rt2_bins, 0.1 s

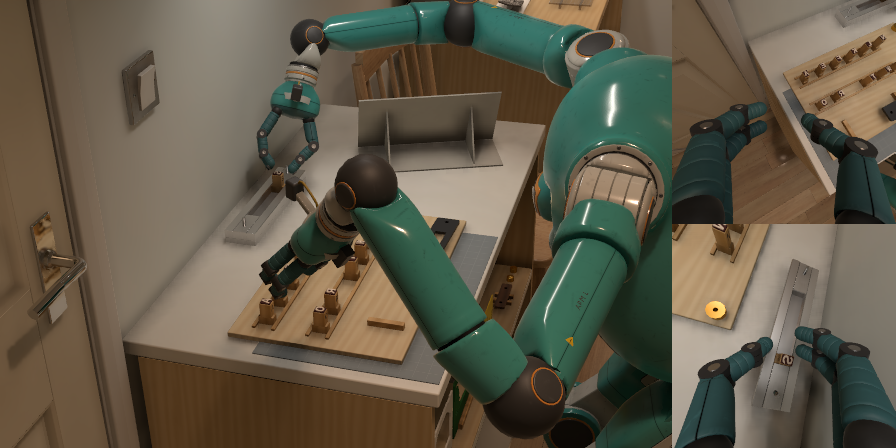R 640 -162 74, 11 61 -79, 94 18 28, 24, tips 0 -21 146, 12 20 146, -12 20 147. L 472 369 180, 50 -36 -79, -58 -81 0, 38, tips 0 28 145, 12 -27 146, -12 -27 146. Base. Camera 119 1546 943, 21 -85 -49, -97 -22 -4

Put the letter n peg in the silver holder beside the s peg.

0 118 142 129 131 128 128 205 128 128 128 128 128 128 128 128 128 128 128 128 128 128 128 178 128 128 128 128 128 128 128 128 128 128 128 128
